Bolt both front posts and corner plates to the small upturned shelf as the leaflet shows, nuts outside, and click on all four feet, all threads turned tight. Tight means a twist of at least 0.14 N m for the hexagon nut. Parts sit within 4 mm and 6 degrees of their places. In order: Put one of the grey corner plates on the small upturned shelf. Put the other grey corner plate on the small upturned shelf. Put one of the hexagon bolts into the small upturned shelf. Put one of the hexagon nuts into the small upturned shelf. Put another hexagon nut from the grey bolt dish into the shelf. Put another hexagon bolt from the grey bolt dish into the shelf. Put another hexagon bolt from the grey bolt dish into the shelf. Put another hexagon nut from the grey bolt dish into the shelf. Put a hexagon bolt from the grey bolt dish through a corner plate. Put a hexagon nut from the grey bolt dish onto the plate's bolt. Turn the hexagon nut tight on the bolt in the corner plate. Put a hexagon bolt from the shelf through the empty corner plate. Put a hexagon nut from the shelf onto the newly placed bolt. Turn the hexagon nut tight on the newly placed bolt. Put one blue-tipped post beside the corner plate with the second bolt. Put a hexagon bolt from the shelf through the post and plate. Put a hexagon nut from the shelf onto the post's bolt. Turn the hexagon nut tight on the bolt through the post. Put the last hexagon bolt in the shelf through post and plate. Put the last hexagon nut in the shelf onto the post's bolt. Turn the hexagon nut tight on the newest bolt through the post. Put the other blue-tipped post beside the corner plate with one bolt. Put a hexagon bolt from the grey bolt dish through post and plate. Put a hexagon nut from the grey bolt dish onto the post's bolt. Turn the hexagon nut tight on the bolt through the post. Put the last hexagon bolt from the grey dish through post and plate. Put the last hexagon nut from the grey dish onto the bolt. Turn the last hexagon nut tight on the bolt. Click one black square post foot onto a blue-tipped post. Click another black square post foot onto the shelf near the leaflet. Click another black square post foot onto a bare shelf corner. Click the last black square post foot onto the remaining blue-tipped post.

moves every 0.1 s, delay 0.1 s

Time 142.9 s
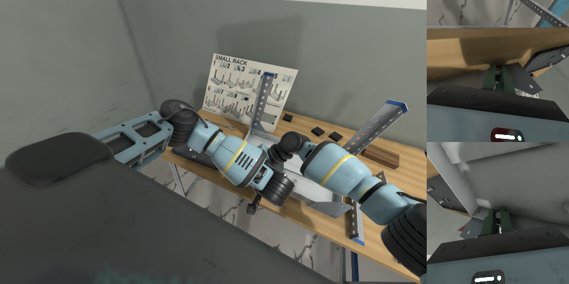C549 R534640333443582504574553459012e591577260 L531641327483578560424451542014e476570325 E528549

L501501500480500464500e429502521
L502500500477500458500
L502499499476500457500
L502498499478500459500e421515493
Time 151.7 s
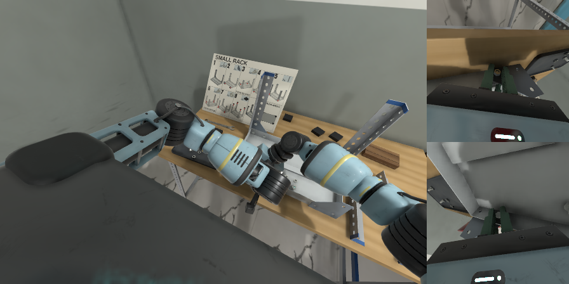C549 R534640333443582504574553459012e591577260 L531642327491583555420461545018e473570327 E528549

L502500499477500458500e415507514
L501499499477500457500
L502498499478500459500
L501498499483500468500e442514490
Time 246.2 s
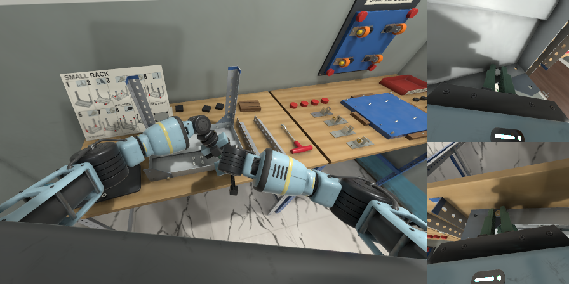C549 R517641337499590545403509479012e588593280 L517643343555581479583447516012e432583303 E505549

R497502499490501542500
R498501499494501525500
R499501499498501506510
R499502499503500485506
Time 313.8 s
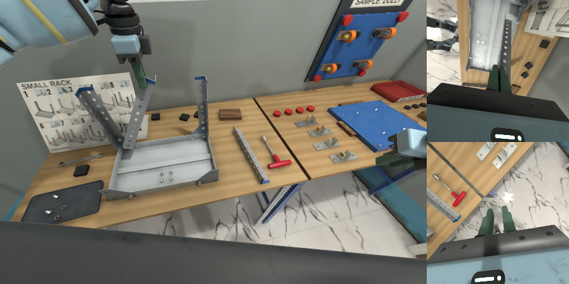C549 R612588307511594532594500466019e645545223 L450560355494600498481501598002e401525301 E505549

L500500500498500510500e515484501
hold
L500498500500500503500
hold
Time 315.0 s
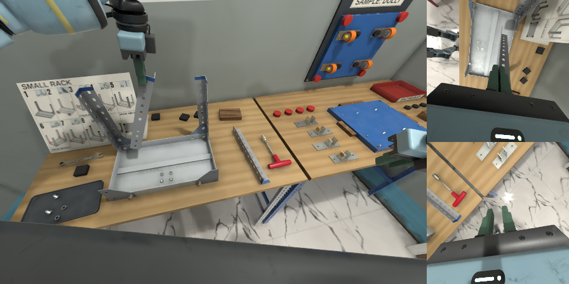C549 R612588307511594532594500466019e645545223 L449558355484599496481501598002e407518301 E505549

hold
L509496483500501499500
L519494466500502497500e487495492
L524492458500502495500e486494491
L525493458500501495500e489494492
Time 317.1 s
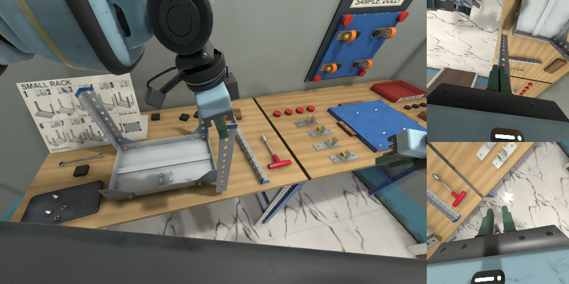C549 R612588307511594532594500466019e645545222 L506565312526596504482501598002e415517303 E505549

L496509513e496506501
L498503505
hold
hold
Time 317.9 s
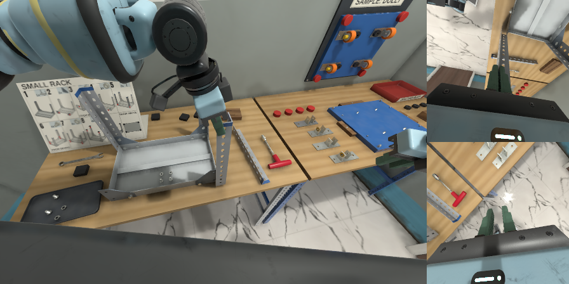C549 R612588307511594532594500466019e645544222 L504569318527596506480500598002e413520304 E505549

L493504507
L492504508
L493503507501500500500
L494502505
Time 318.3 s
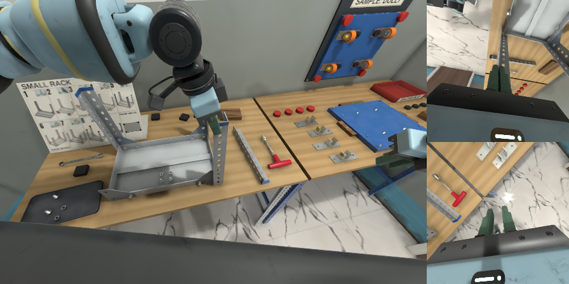C549 R612588307511594532594500466019e645545222 L502571320527596506480500598002e411521304 E505549

L495501503501499500500
L495500503501499501500
L496501502
L498502502
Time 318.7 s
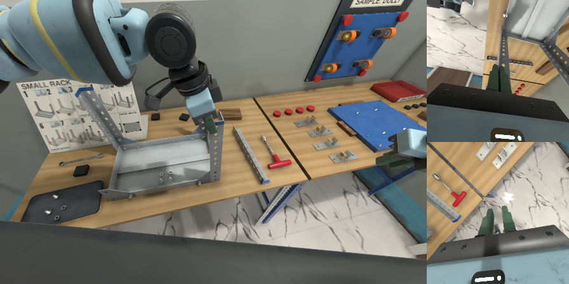C549 R612588307511594532594500466019e645545223 L499572322526596507479499598002e409522304 E505549

L499504501
L499504501502500500500
L500503500
L500503501
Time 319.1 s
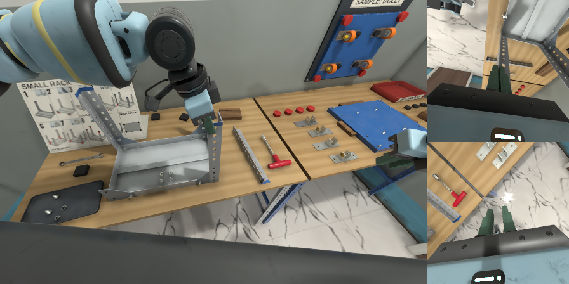C549 R612588307511594532594500466019e645545223 L499573323526596507479499598002e409523304 E505549

hold
hold
L500502501
L500501501501500500522
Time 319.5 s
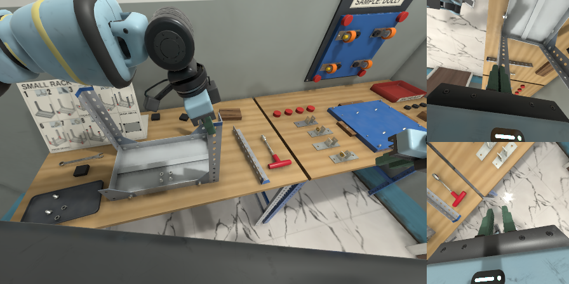C549 R612588307511594532594500466019e645545223 L499573323526596507479499598002e409523304 E505549

hold
hold
hold
L500497500
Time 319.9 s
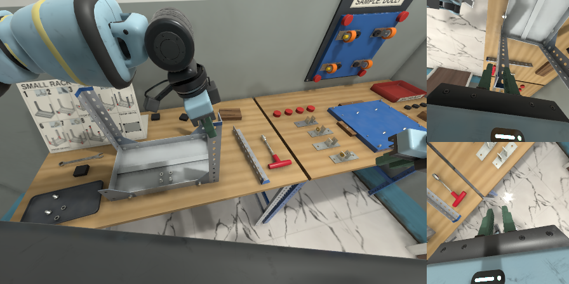C549 R612588307511594532594500466019e645545222 L499574323526596507479498598024e409523304 E505549

L497486499
L493475497e496487494
L492473491e494484492
L495476485
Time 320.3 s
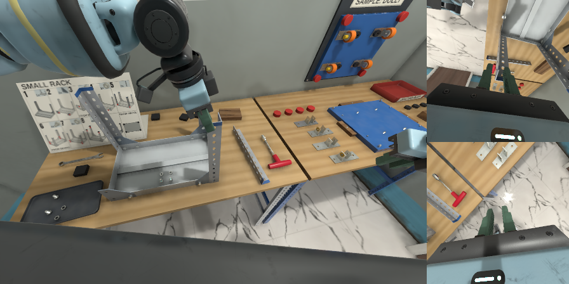C549 R612588307511594532594500466019e645545222 L497567322526596508479498598024e408520302 E505549

L501482475
L505488468500500501500
L504494477
hold
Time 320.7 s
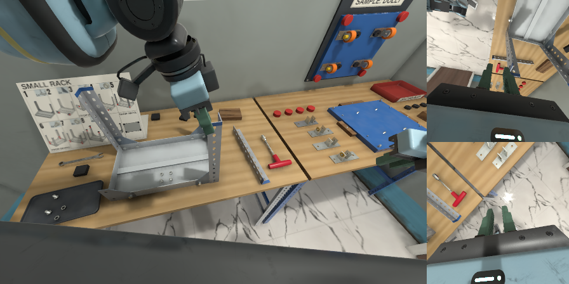C549 R612588307511594532594500466019e645544222 L497560311526596508479497598024e407515300 E505549

hold
L500501501
hold
hold
B498502500
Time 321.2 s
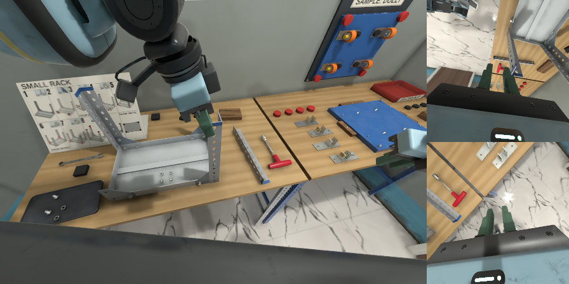C549 R612588306511594532594500466019e645544222 L498559310526596508479498598024e407514300 E505549

B494507500
B489514499
B484521499
L497499498 B479527499
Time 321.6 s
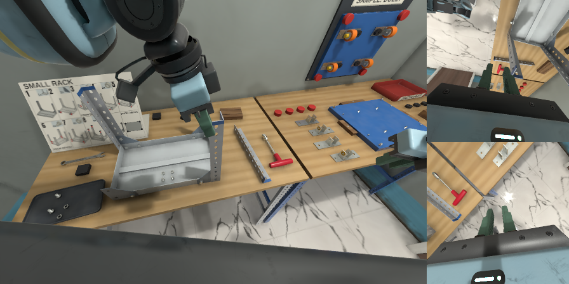C549 R612588306511594532594501466019e644544222 L497560310525596507479498598024e406514299 E505549

B475531499
B473533499
B473533499
B475531499
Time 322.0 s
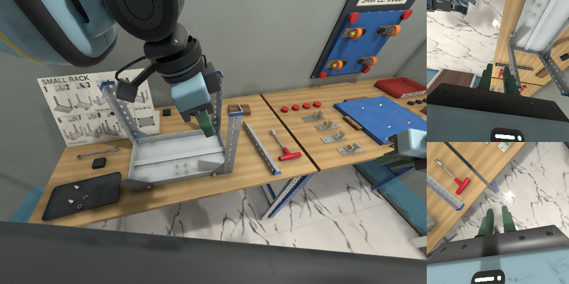C549 R612588307511594532594500466019e645544222 L497559310526596508479498598024e407514300 E505549

B478528499
B482523499
B487516499
B493509500
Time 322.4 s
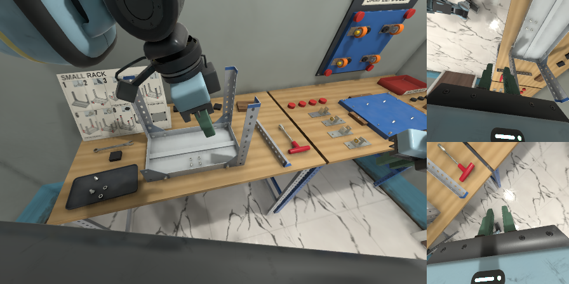C549 R612588307512594532594500466019e646545223 L498559310526596508479498598024e408514300 E505549

hold
hold
hold
hold
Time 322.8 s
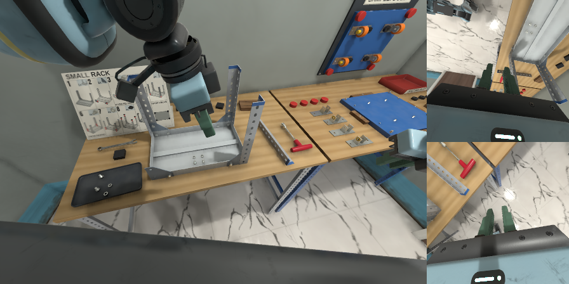C549 R612588306512594532594500466019e645544222 L497559310526596508479498598024e407514300 E505549

hold
hold
hold
hold
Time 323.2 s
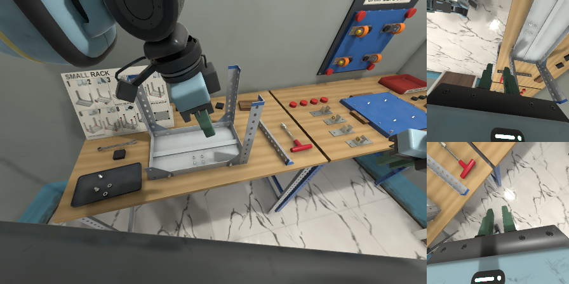C549 R612588307511594532594500466019e645544223 L498559310526596508479498598024e407514300 E505549

R489479512504496504503 L487484515504510502497
R476458524508493508500 L473469529509520504497
R465451528510491509500 L462472533511525504500
R458457526511490509500 L456486531511526503500e470509488
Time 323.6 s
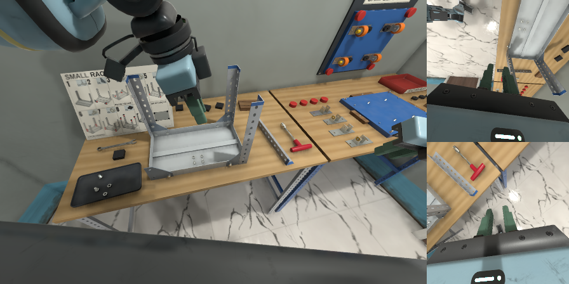C549 R607579312504592538595508471022e645543226 L492553316524597510493491599021e404514298 E505549

R451464522513490508500 L454503528512525500500e461520485
R446471518514491507500 L454518523512523497500e457527481
R441480514514491505500 L459533519510519494500
R438487512515491504500 L465540517509514491500
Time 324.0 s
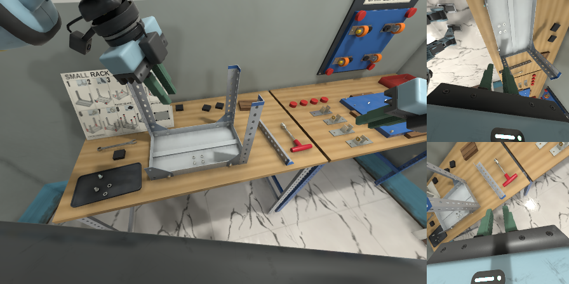C549 R587563321487584554597523487022e643541236 L473553328529594516529475592021e388522292 E505549

R437498510513492502500e489497533 L474548516509509489500
R438504507511494501500e485498539 L482550515509506487500
R439509505508496501500e478499546 L489552515509503486500
R440516503e472501551 L495554516509500485500
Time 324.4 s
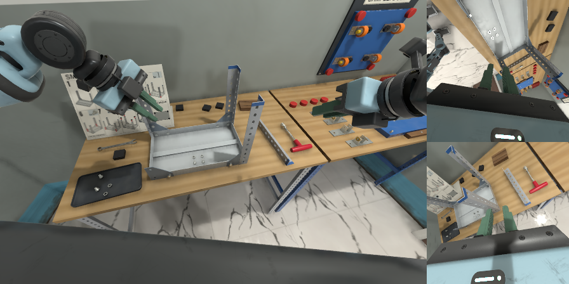C549 R560561325478571566596527503022e638539251 L461573335546586522538458583021e372539281 E505549

R442520503 L502553517508498485500
R444524503501500500500 L507551518507496486500
R446529503500500499500 L511548518505495488500e504522503
R448532504500499498500 L514544517502493490500e509519509
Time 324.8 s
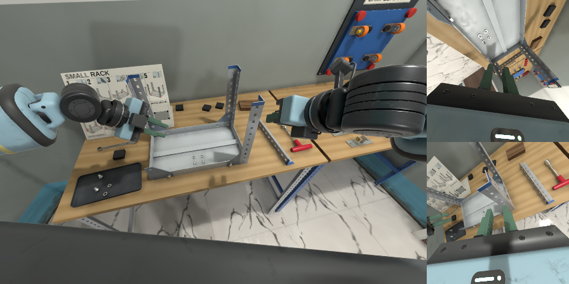C549 R535569326477569568596527506022e624541273 L461595342562571533526442577021e368551275 E505549

R450535505500498497500 L517540517501493491500
R453538506500498496500 L519538516500493492500
R456541508500497496500 L520536516499493493500
R458543510500497495500 L519531515499494494500
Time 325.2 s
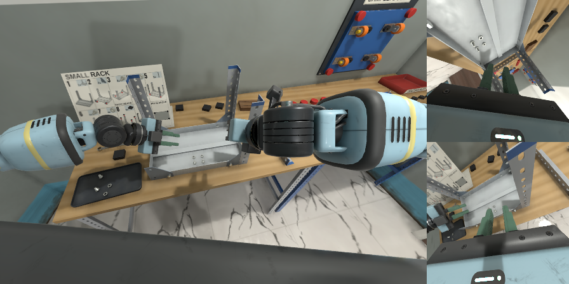C549 R513584329478570568597523507022e603548290 L467614349568562540511438577021e373561280 E505549

R462547512500497494500 L512519509500496496500
R466549515500496493500 L504506503500498499500
R472549517499496493500
R477549520499496493500
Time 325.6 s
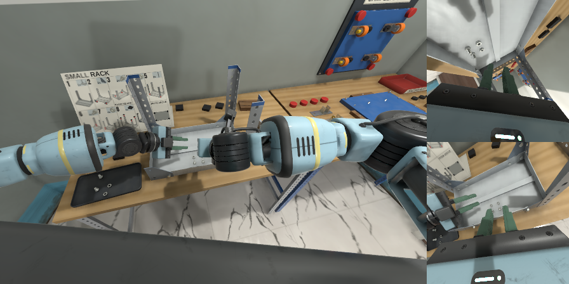C549 R496604334481572567598514512022e584557297 L473622353569558544502438578021e378567283 E505549

R484545521500496493500
R490541521500497494500
R495537521499497495500
R497534520499497495500
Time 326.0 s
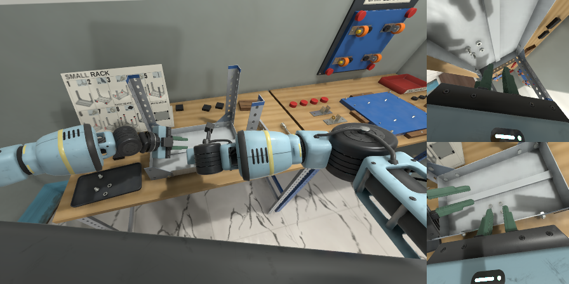C549 R488623342485574565598504517022e571566297 L473622353568558544503438578021e378567283 E505549

R500521513
R501507505
hold
hold
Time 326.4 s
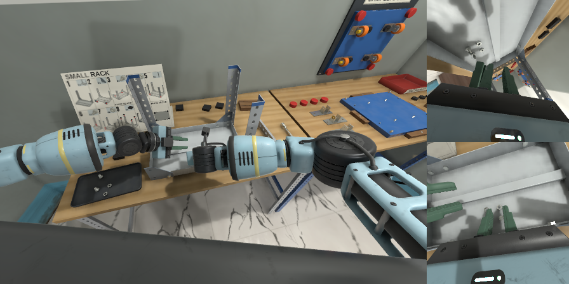C549 R487633348487576564598500519022e567569297 L473622353568558544503438578021e378567283 E505549

hold
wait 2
R501500501
hold
hold
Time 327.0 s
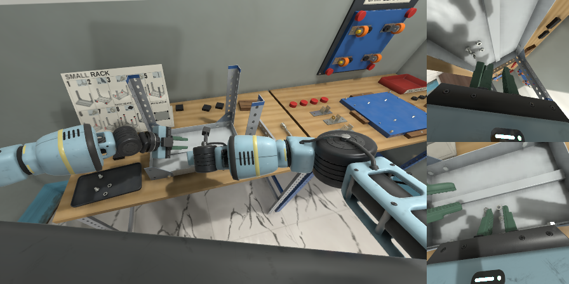C549 R487632348487576564598500519022e567569297 L473622353568558544503438578021e378567283 E505549

hold
R501508498500497500500
R501515496500494500500
R501517497
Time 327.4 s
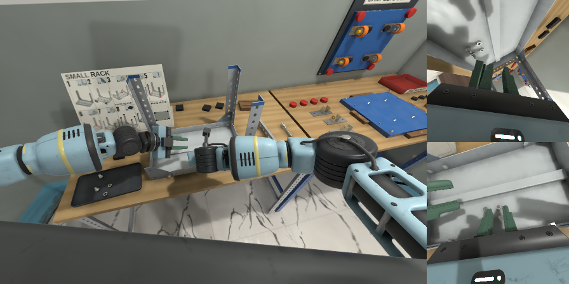C549 R488635348485576564597500522022e568570297 L473622353568558544503438578021e378567283 E505549

R501513499500498500500e499503499
R500508499
hold
hold
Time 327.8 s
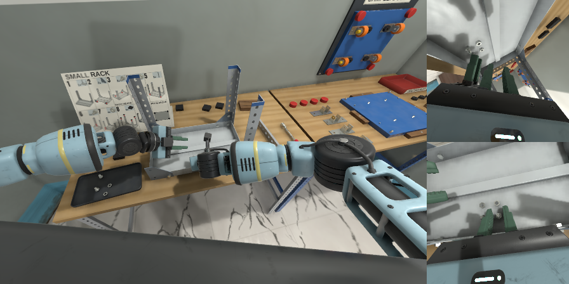C549 R488639347483576563597500525022e568572296 L473622353568558544503438578021e378567283 E505549

R500500500500500500478
hold
hold
hold
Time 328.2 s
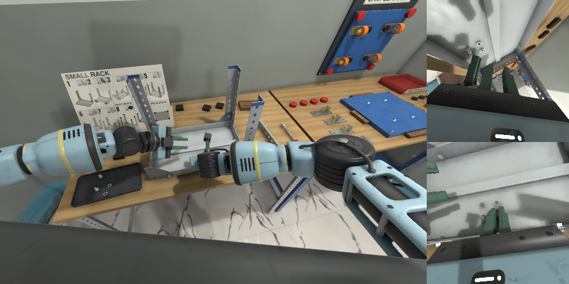C549 R488639347483576563597500525006e568572296 L473622353568558544503438578021e378567283 E505549

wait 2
R500489500501501502500
R501478500502503504500 L502497499
R504476499503506511500 L510484491499499501500
R506480497505508518500 L519473482497498502500
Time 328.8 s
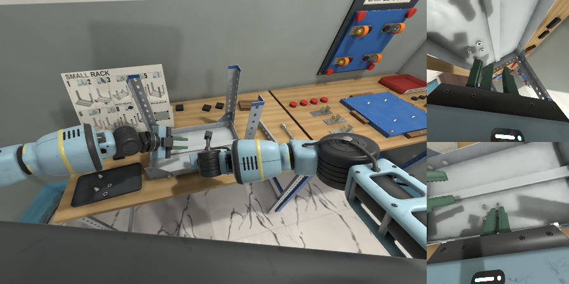C549 R488635347482574565597503523006e570570296 L473622353568558544503438578021e378567283 E505549

R510482494506509522500 L526473476496498503500
R513482492505510524500 L530479474496498503500
R516482491504509526500 L530488477497498502500
R518482490504508527500 L527495483498498502500
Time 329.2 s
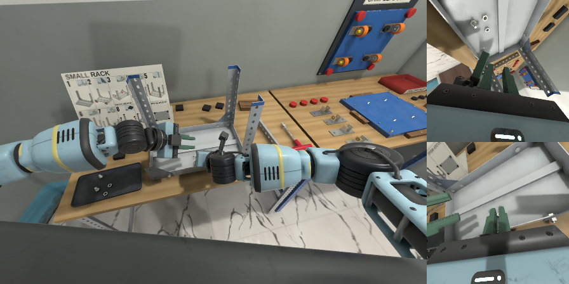C549 R492626345471562573594531512006e583575292 L483612344565563543502442581021e379567285 E505549

R519483490504508529500 L525502490498499502500e518506514
R519484490503507530500 L522505495498499501500e518505514
R517486493502506532500 L513504498498499501500e511504508
R513487497501504532500 Le504502503
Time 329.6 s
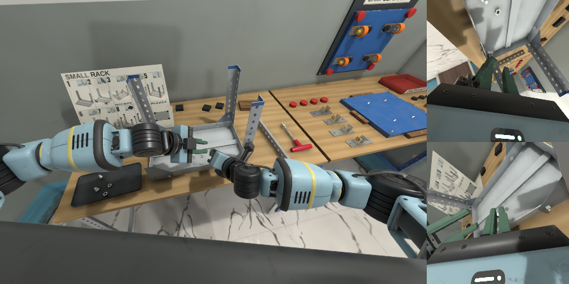C549 R500618341457543579574567504006e599586280 L494611338562566543502444583021e387570291 E505549

R506488501501502530500
R501492504500501525500
R499495504500501515500 L500500500
hold
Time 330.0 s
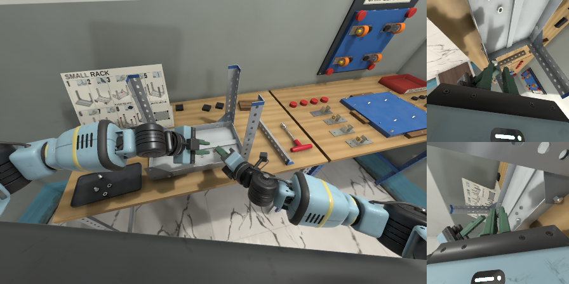C549 R504613340446521582539592502006e605597267 L495611338562566542502445583021e388570291 E505549

R499500500500500501500
hold
L501501500
L502505503500501500500
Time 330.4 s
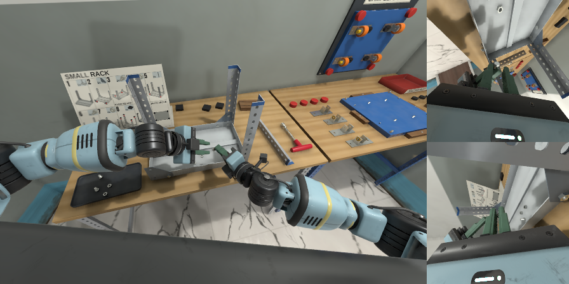C549 R503613341446518582534594501006e605598266 L495611338562566542502445583021e388571291 E505549

L504510505
L505512506500501500500
L506510506
L505507505500501500500
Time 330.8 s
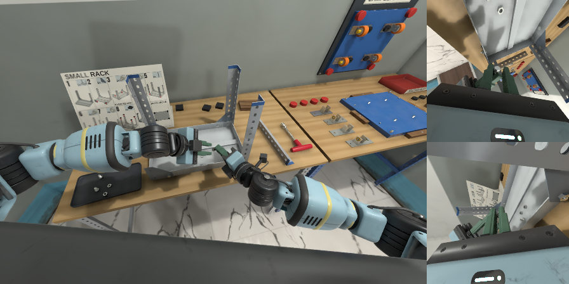C549 R503613341446519582534594501006e605598265 L497615340562566541503445583021e390572292 E505549

L505506504
hold
hold
L500500500
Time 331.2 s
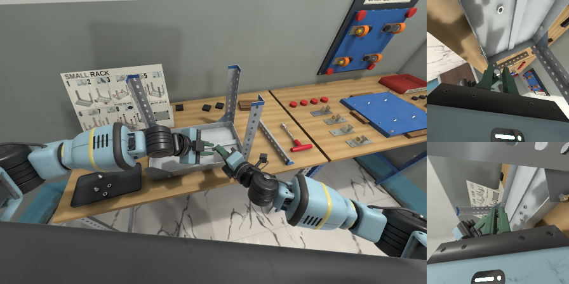C549 R503613341446519582534594501006e605598266 L498617341563566541504445583021e392573293 E505549

L500500500500500500479
hold
hold
L500500500
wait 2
R500500500500500500513
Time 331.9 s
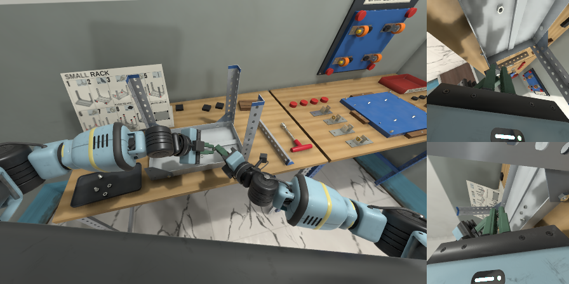C549 R503613341446519582534594502006e605598266 L498617341563566541504445583012e392573293 E505549

hold
hold
hold
R505499496500500499503
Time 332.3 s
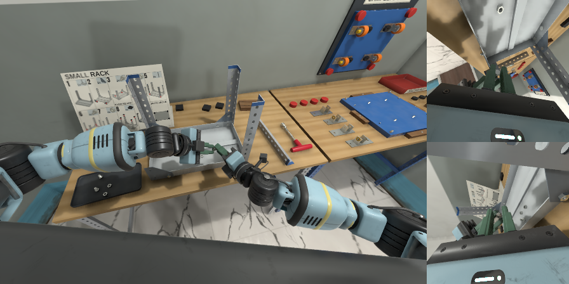C549 R503613341446519582534594502019e605598266 L498617341563566541504445583012e392573293 E505549

R513496488500500498500
R513497487501500491500
R505503492502500478500
R493508502502500468500 L490495500499502499500
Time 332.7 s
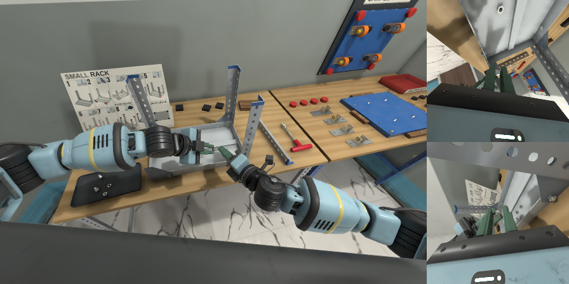C549 R507612337448523582544590502022e609596265 L498617341563566541504445583012e392573293 E505549

R482513512501498464500e470472544 L473487498498505497500
R475518521500497464500e458472546 L461480496498508497500
R470521525499495466500 L461476493499510497500
R470525526497494466500 L466474491501511498500
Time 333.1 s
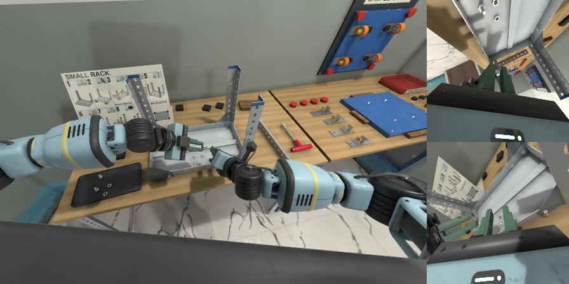C549 R499619343463545581582556506022e598585281 L487611340568565534509447584012e383566289 E505549

R472527526496492466500 L469472491503511499500
R476527521495491468500 L469471491505512501500
R484526514494492472500 L469470491508514503500
R492519507495494480500 L470470492511516504500
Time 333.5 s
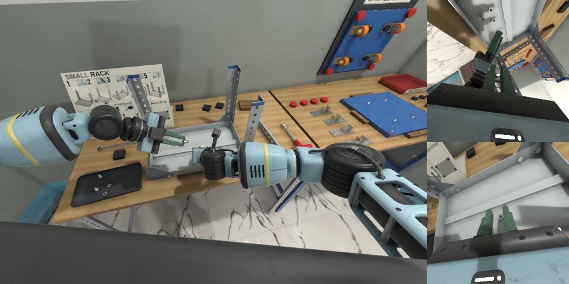C549 R488630353481564575598512515022e574576294 L473599337573563526523442578012e372557279 E505549

R497509503 L472473495512517505500
R500503500499499498500 L479480498510514505500
L491491500
hold
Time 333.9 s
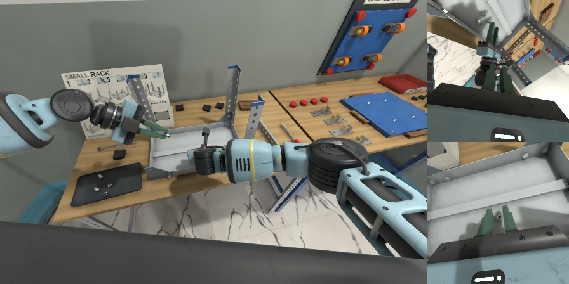C549 R487634354486568572598500519022e566573296 L462589335574565519542434562012e366553272 E505549

hold
L500500500501500500500
hold
L500500500500500500500
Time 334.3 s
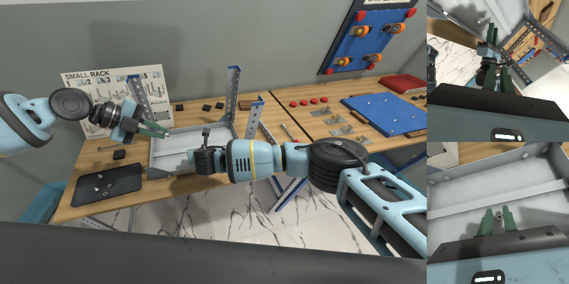C549 R487634354486568572598500519022e566573296 L462589335574565520542433562012e366553272 E505549

R499504500500498500500
R499513500500495500500
R499518500500494500500
R500516500
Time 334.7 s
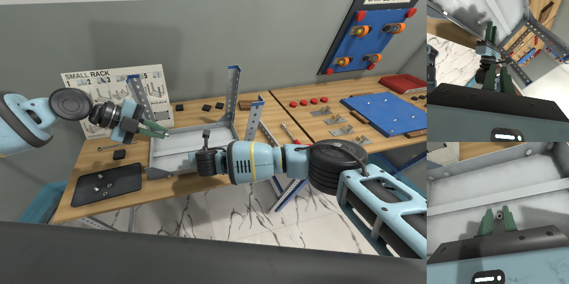C549 R486638354483568571597500523022e566574295 L462589335574565520542434562012e366553272 E505549

R500510500
hold
hold
hold
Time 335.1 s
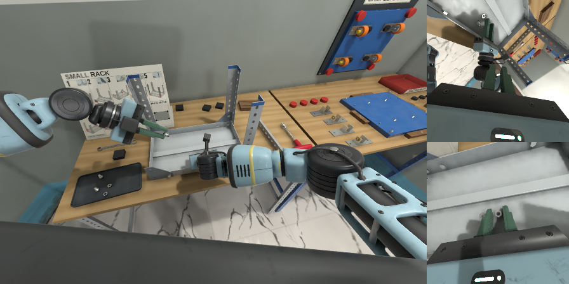C549 R486641354482568571597500525022e566577294 L462589335574565520542434562012e366553272 E505549

R500500500500500500478
hold
hold
hold
hold
